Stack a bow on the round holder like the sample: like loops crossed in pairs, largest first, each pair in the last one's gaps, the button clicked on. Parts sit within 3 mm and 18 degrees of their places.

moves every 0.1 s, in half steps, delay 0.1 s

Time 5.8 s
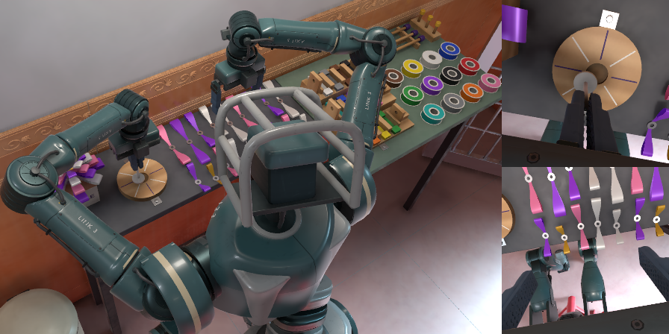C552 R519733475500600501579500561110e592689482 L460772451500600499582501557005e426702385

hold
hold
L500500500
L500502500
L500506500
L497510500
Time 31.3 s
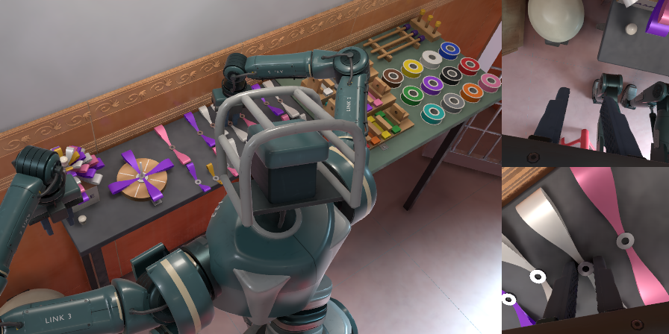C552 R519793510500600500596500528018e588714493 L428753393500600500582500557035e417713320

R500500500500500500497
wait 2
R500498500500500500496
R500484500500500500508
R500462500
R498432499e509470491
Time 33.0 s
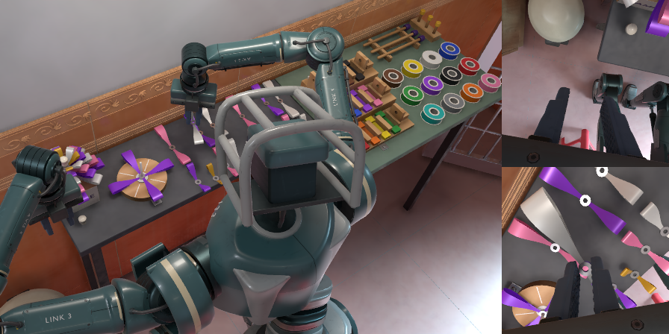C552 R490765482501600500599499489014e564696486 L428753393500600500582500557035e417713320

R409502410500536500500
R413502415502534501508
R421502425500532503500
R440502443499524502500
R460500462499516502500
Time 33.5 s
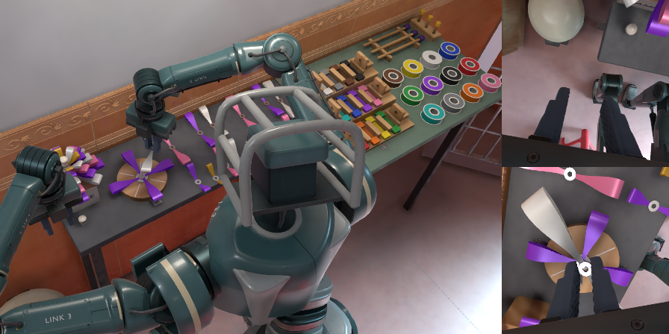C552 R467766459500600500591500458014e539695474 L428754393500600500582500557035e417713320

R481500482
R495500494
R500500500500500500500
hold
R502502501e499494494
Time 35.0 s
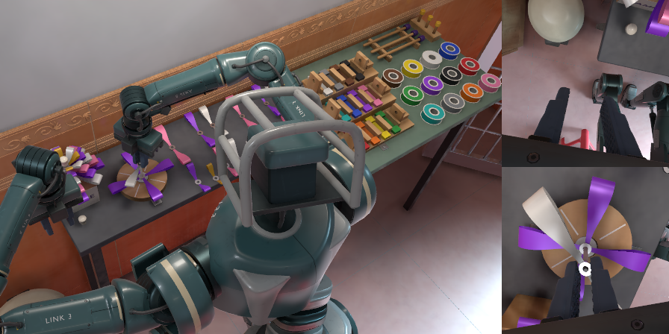C552 R462774453500600500587500452013e532698471 L428753393500600500582500557035e417713320

R500546500
R502556501
R500548500
R500532500
R499516502500500500510
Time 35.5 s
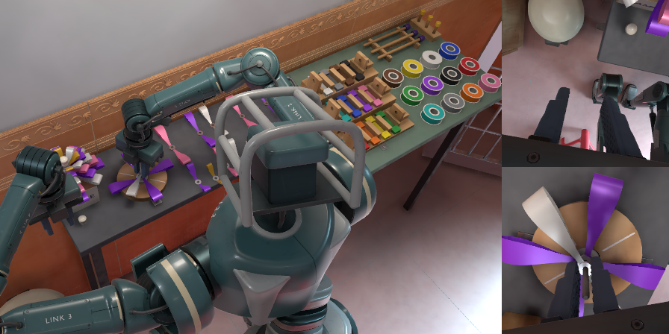C552 R462785453500600499588500452013e530703472 L428753393500600500582500557035e417713320

R500506500500500500506
R500502500
hold
R500496500
R500476500
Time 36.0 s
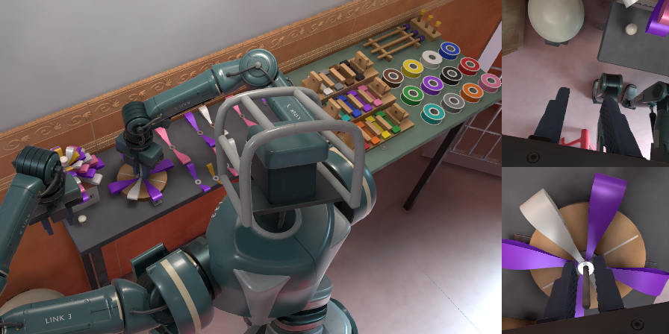C552 R462786453500600500588500452019e530704472 L428754393500600500582500557035e417713320

R500452500
R500422500
R505404503500498500503e521450491
R533416526500494500500
R562440551500488500500
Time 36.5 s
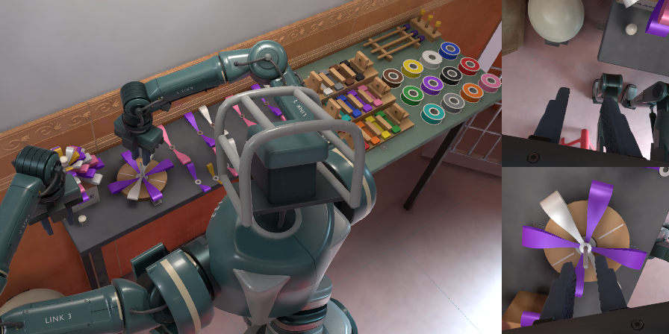C552 R463768454499600500588500453022e533697471 L428753393501600500582500557035e417713320

R582474572500482500500
R591498579500480500500
R596512582498480499500
R596514582500480497500e597512536
R596514582501480498500e596510526
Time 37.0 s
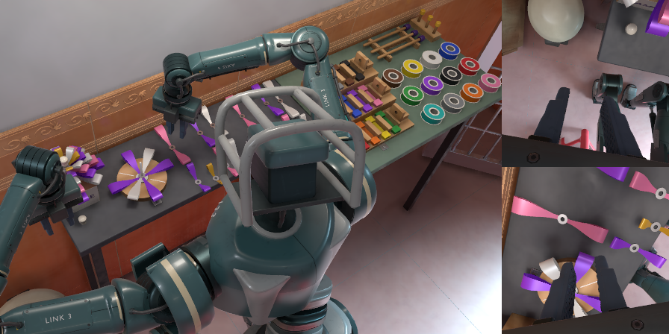C552 R486764474499600499595500468022e556694483 L428754393501600500582499557035e417713320

R595512581500480500500
R595512581500480500500
R595512581501480498500
R594510583501480498500e585526504
R594512583500480500500e582526499
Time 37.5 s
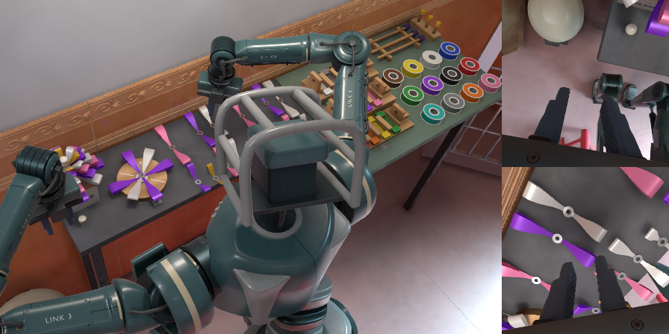C552 R511768497500600500599500486022e583700489 L428753393501600500582499557035e417713320

R594512583500478500500e577528495
R595512581500478500500e569530492
R595512581501480498500e561528489
R594512583501480498500e554530489
R594512583500480500500e544526489
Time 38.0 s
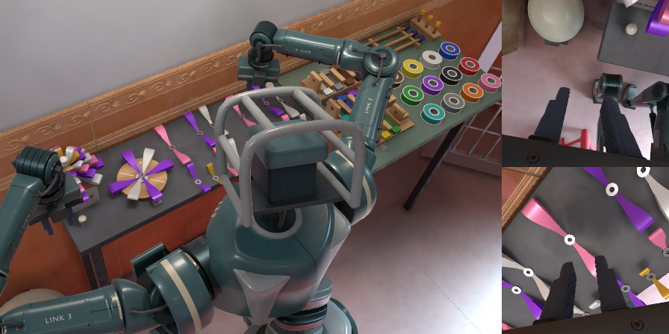C552 R537771519500600500600500505022e603708488 L428754393501600500582499557035e417713320

R592516581500480500500e539530490
R577534568503482500500e527536497
R559554551503486500500
R533556530
R512546511
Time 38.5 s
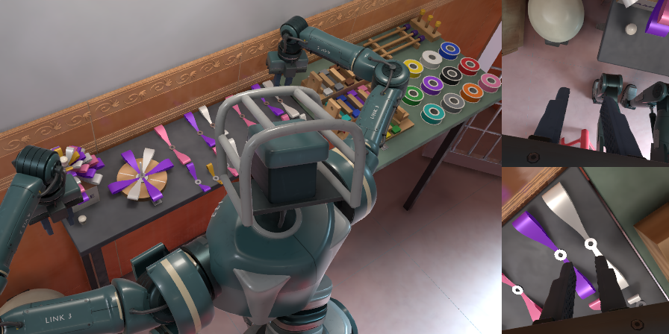C552 R557780537500600500598500520022e612716486 L428753393500600500582500557035e417713320

R502526501
R500508500500498500500
hold
R498500499500500500500
R498500499
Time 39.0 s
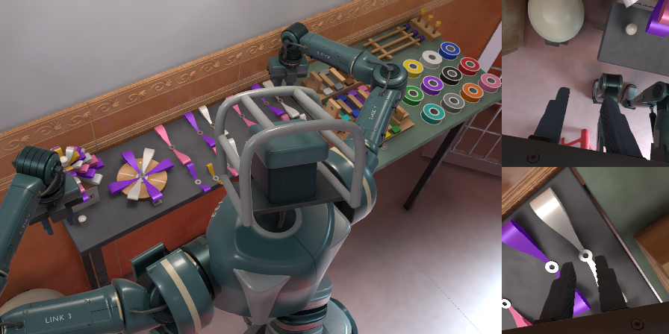C552 R558785537500600500598500521022e612718486 L428754393501600500582500557035e417713320

hold
R500502500
R500522500
R502542501
R500540503
R499526502500500500497
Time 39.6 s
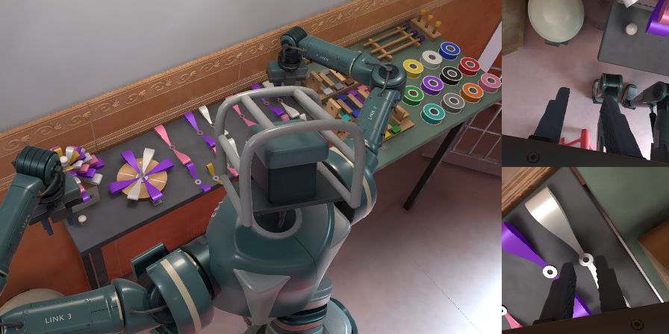C552 R558789537500600500598500521022e611720487 L428754393500600500582500557035e417713320

hold
R500504500500500500497
R500500500
R500500500500500500497
hold
R500498500
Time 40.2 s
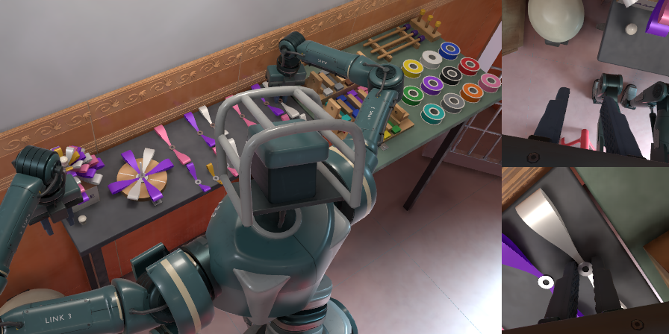C552 R557793537500600500598500521016e611721487 L428754393500600500582500557035e417713320

R500484500
R500466500
R498438499
R496414495e506472492
R483400483500496500500e499466494
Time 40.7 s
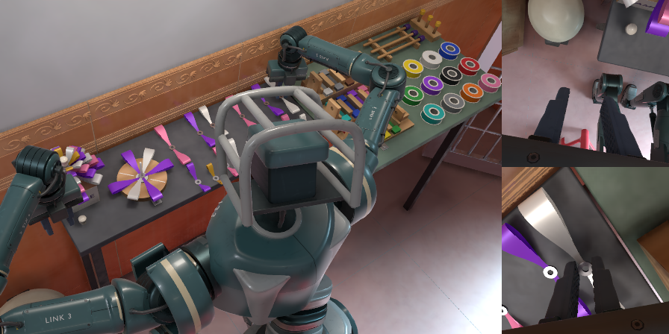C552 R557785537500600500598500521015e612719487 L428754393500600500582500557035e417713320

R464404468500490500500e492468497
R437434446498484499500e482472502
R420468429498478499500e470476508
R410490422500476500497e463480511
R407498420500476500496e455480512
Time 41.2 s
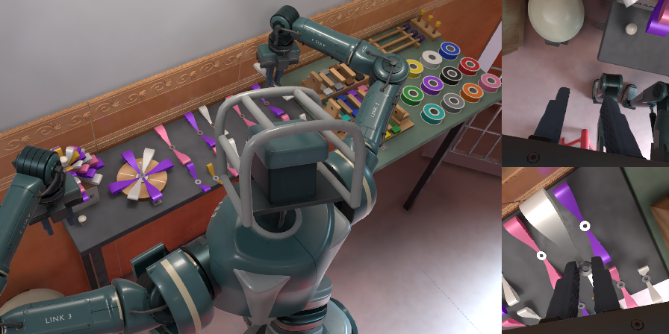C552 R545766527500600500595500532015e609711486 L428754393501600500582500557035e417713320

R405500419500478500508e446480514
R406502417500476500500e439480514
R410502420500476500500e433480512
R407502420499476502500e425480509
R407502420497476500500e418482506
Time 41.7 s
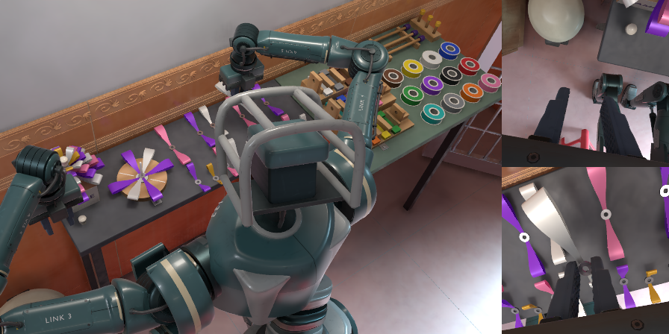C552 R520765505500600501585499552014e593705490 L428753393500600500582500557035e417713320

R407502420500476500500e411484501
R407500420500478500500e409488497
R407500420499478502500e406488491
R409502421499476502500e404490484
R409500421500476500500
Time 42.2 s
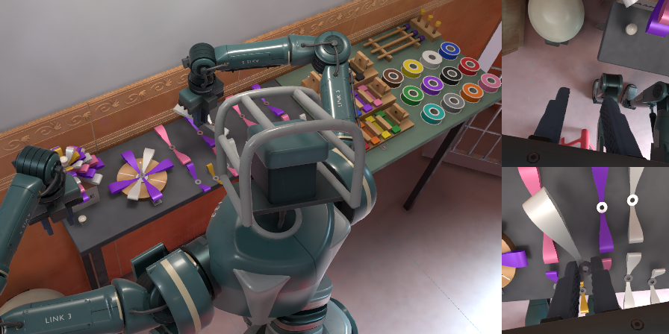C552 R495766483500600500572500569014e569701489 L428753393500600500582500557035e417713320

R407500420500476500500
R407502420500476500500
R414502428500478503500e409502458
R425500436500480503500
R443498453500486503500
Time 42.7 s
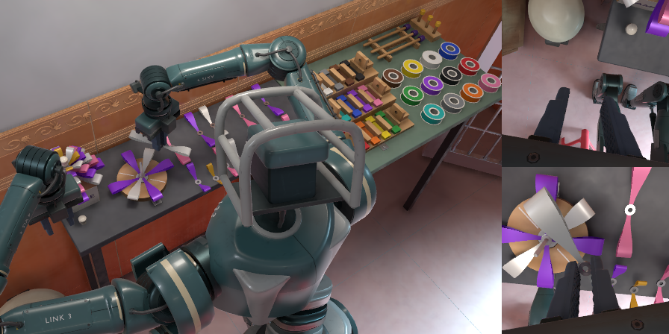C552 R471766461501600500555500583013e542701480 L428754393500600500582500557035e417713320

R460500467500490500500
R480502483
hold
R502500501499500502508
hold
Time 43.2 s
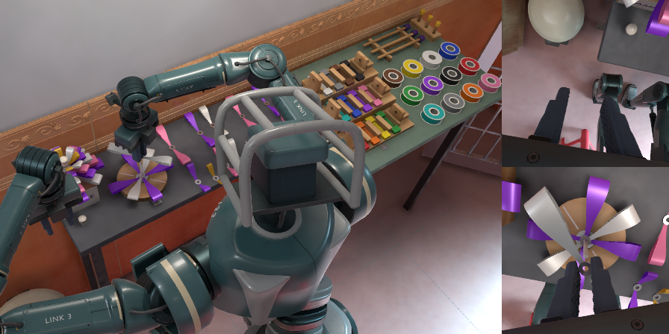C552 R461766453500600500548500587013e533702474 L428753393500600500582500557035e417713320

R500500500500500500500
hold
hold
hold
R499500502
R496500502
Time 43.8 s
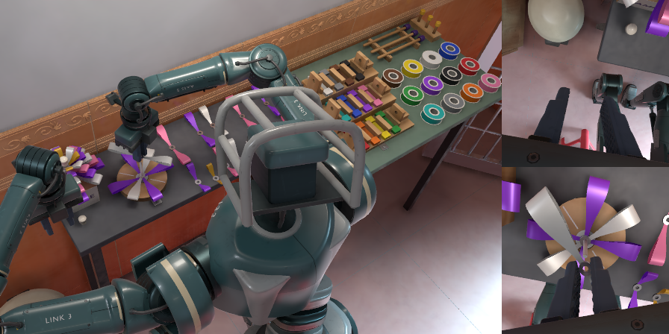C552 R462766453500600500548500587013e533702475 L428753393500600500582500557035e417713320

hold
hold
hold
R500514500
R500528500
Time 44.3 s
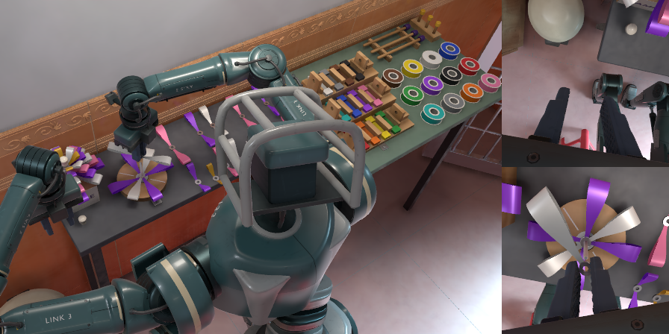C552 R461766453500600500548500587013e533703474 L428753393500600500582500557035e417713320

R500530500
R500522500
R500518500
R500514500
R500508500
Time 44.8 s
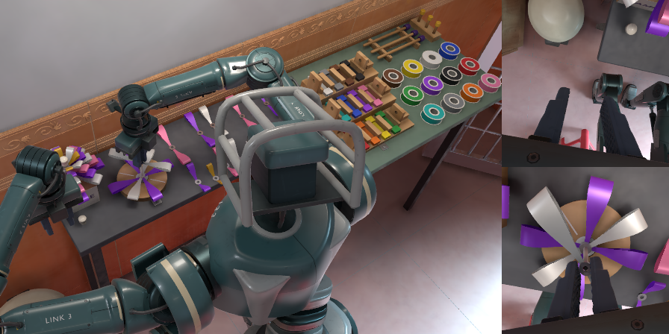C552 R461773453500600500548500587013e532706475 L428753393500600500582500557035e417713320

R500506500
hold
hold
R500522500
R500542500
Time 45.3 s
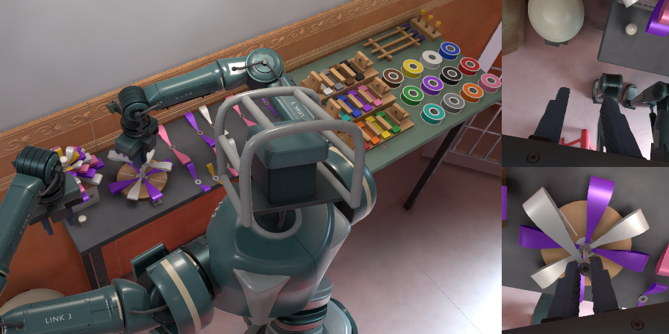C552 R461774453500600500548500587013e532706475 L428753393500600500582500557035e417713320

R500552500
R500546500
R502532501e496508499
R499514502500500500510
R500502500500500500506
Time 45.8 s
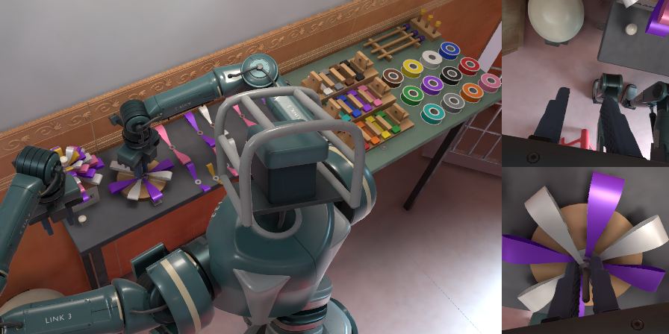C552 R461785454500600500548500587014e531711476 L428754393501600500582500557035e417713320

R500496500
R500476500
R500450500
R502416501500502500500
R506402512500508500503
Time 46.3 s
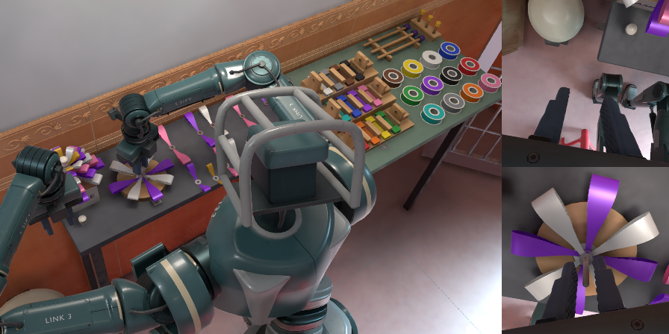C552 R461778453500600499549500587019e531708476 L428753393501600500582500557035e417713320

R527432546500534500500
R549480583500560500500
R560518603500574500500e568494538
R560538603500576500500
R551558587500564500500
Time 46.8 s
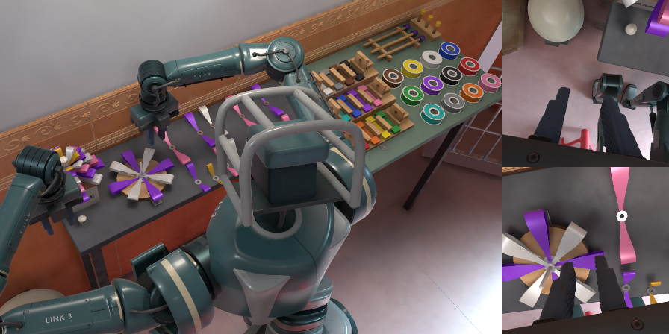C552 R471769472500600500582500557022e543702481 L428754393501600500582500557035e417713320

R541574568500550500500
R524568539501528498500
R510552514501510498500
R500528503500502500500
R500510500
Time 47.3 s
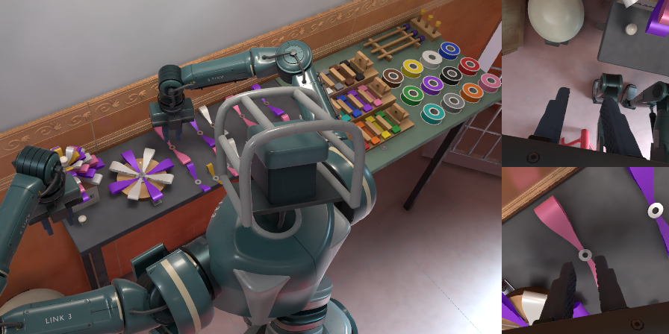C552 R479784484500600500596500529022e551708487 L428753393501600500582499557035e417713320

hold
hold
R498522499
R500544497
R500542497
R500524500500500500497
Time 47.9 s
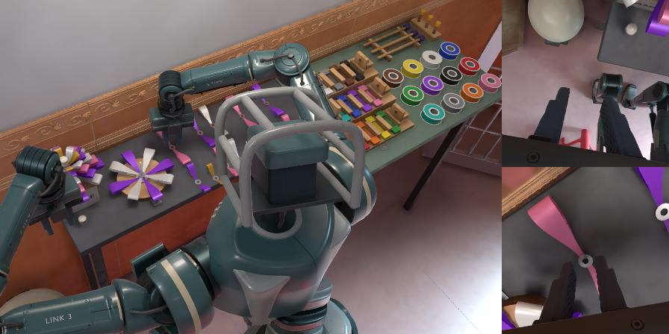C552 R479790483500600500596500529022e550711488 L428754393500600500582500557035e417713320

R499510502
R500504500500500500497
R500500500
R500500500500500500497
hold
R500498500
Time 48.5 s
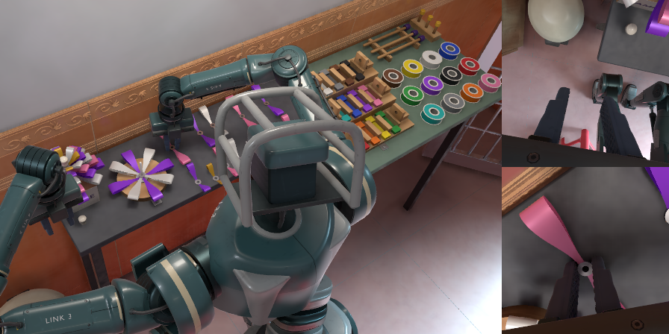C552 R479793483500600500596500529016e550713488 L428754393500600500582500557035e417713320

R500484500e500486497
R500466500e503476495
R500438500
R500416497500504500500
R491404484500522500500
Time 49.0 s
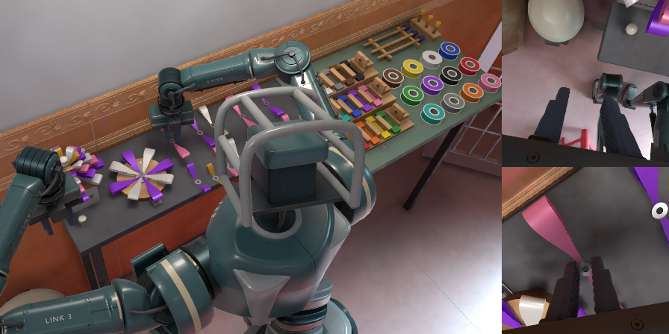C552 R478783483500600500596500529015e551709487 L428754393501600500582500557035e417713320

R483410469500544500500
R475436458500560500500
R474464457500568500500e472462470
R472484456500572500500
R472494453500572500500
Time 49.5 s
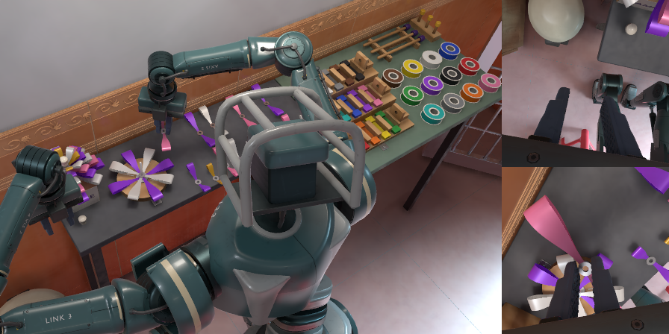C552 R473766474500600500598500482014e548698481 L428753393500600500582500557035e417713320

R473500452500572500500
R473502454500572500497
R473502454500572500496
R473502454499572502508
R474500457499568502500e471482465
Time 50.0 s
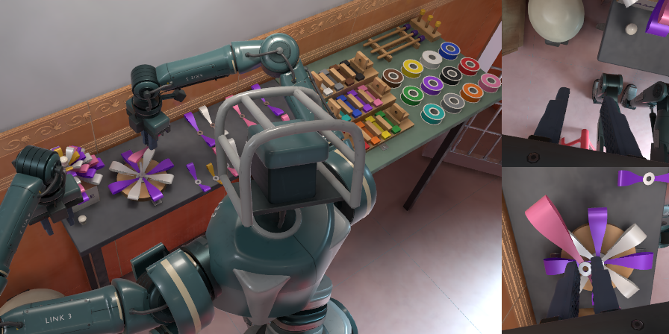C552 R466766462500600500566500425014e539693474 L428754393500600500582500557035e417713320

R478502462500560500500
R483500471500544500500
R488500482500530500500
R494500491500516500500
hold
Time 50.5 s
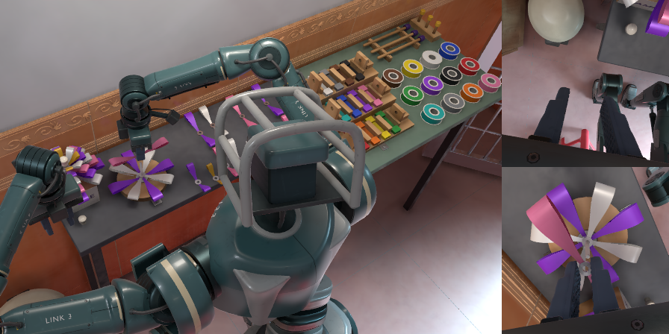C552 R461766454500600500528500404013e533690466 L428753393500600500582500557035e417713320

hold
R503500500
R504500498
R503500500
hold
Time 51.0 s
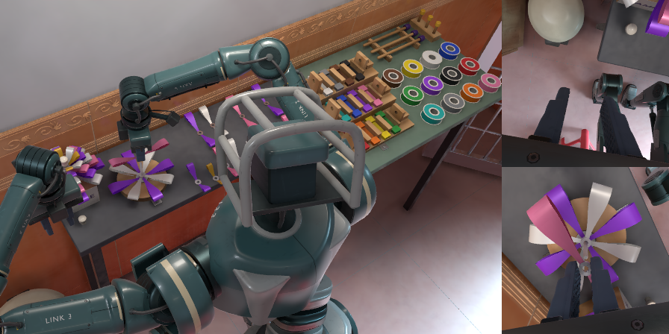C552 R462766453500600500528500404013e533689466 L428753393500600500582500557035e417713320

hold
hold
R500516500
R500530500
R500530500
R500520500
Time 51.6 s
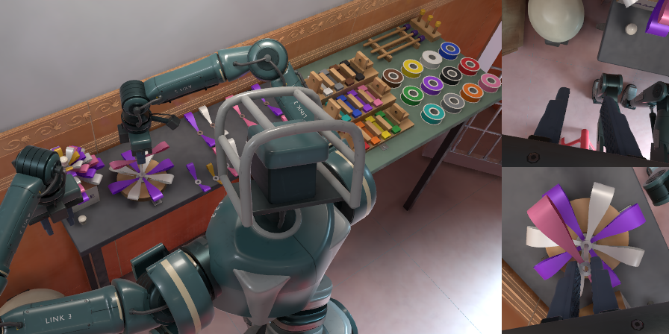C552 R462770453500600500528500404013e532691466 L428754393501600500582500557035e417713320

R500516500
R500516500
R500510500
hold
hold
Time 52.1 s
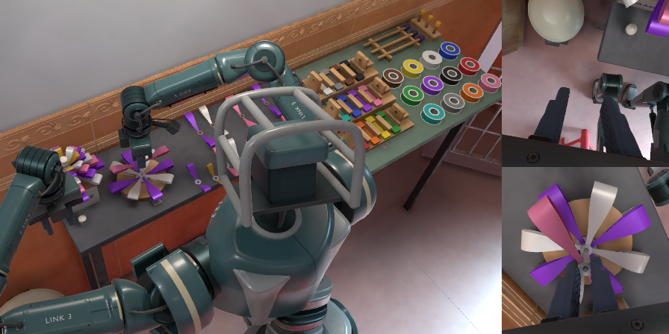C552 R462774453500600500528500404013e531693467 L428754393501600500582500557035e417713320

R500520500
R500542500
R500550500
R499542502
R499526502
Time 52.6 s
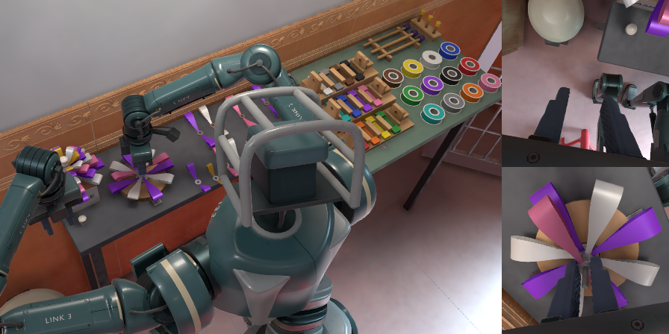C552 R462782453500600500528500404013e530696468 L428754393501600500582500557035e417713320

R500512500500502500510
R500504500500500500506
R500502500500500500500
hold
R500496500
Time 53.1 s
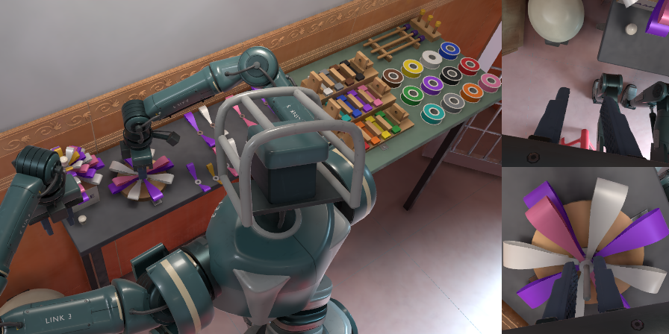C552 R462784453500600500528500404019e529698468 L428754393500600500582500557035e417713320

R500476500
R500450500e512472494
R502418501500498500500e521458491
R509402509500492500503
R540424538500474500500
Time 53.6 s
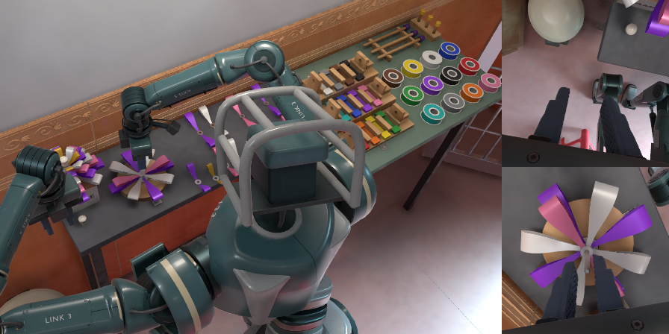C552 R462771454500600500529500404020e531692467 L428754393500600500582500557035e417713320

R572462568500456500500
R590494585498444499500
R593510590498440499500e596512558
R592518589500440500500
R593516590500438500500
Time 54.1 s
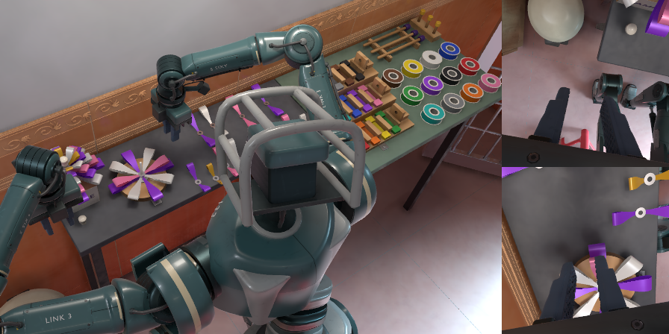C552 R482765473499600500567500426022e552690479 L428754393501600500582499557035e417713320

R594518588501438498500
R595518591501438498500e593532528
R593518590500438500500e589530519
R592516589500440500500e586534514
R593518590500438500500e579536509
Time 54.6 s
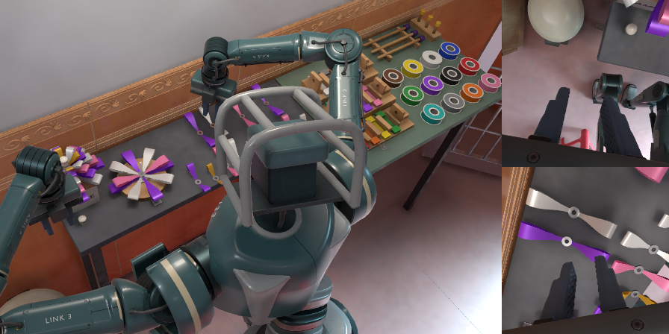C552 R507770498499600500597501474022e578698488 L428754393501600500582499557035e417713320

R590522588501440498500e568534504
R578538577501448498500
R559556559500460500500
R533558533500476500500
R512548514
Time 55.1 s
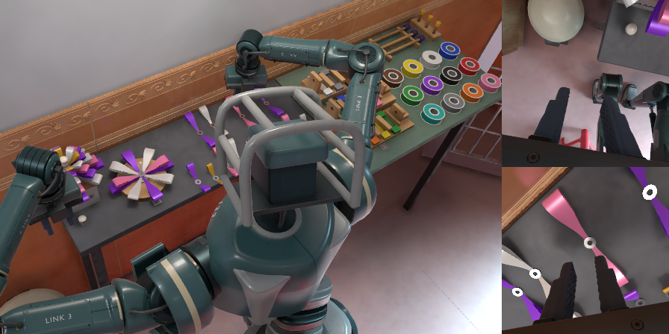C552 R527780518500600499598501519022e595708490 L428754393501600500582500557035e417713320

R500526503
hold
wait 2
R500500500
R500504500500498500500
R500524500500496500500
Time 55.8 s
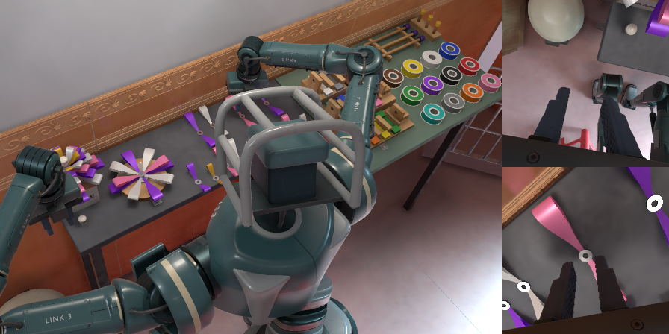C552 R528785518500600499598500520022e595711491 L428753393500600500582500557035e417713320

R500542500500494500500
R500540500
R500524500500500500497
R500510500502500501496
R500504500
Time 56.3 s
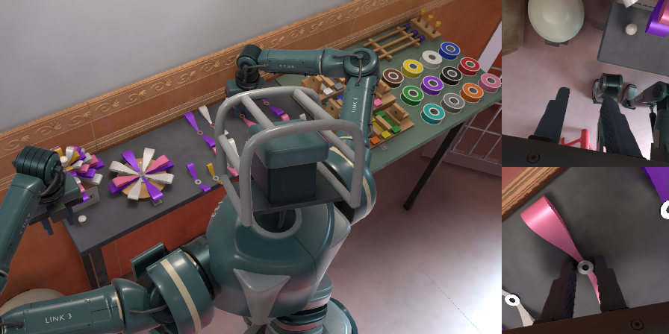C552 R528792518500600499597500523019e594714492 L428753393500600500582500557035e417713320

R500500500500500500497
hold
R500500500500500500497
R500498500
R500484500
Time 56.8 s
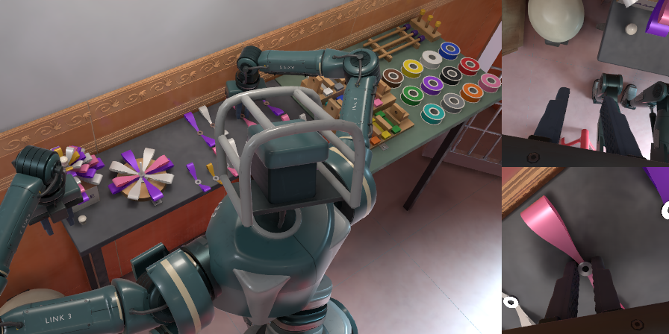C552 R528793518500600500597500523015e594714492 L428754393500600500582500557035e417713320

R498462499500500500496
R498432499500500500508
R496410495
R481400479
R460406460
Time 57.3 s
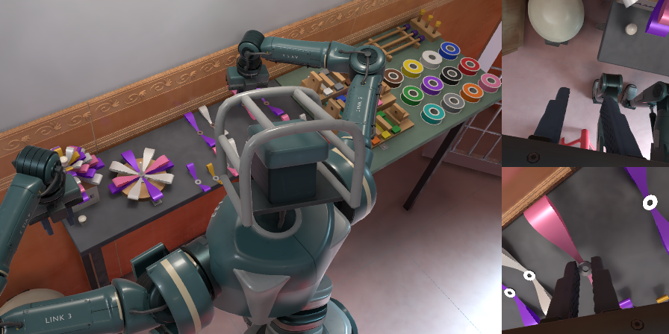C552 R527777517499600500597501523014e596710490 L428753393500600500582500557035e417713320

R434438437498498499500e453458497
R417472420e435464498
R408494411500498500500e424474500
R408500411500498500500e419480497
R408502411e413482492
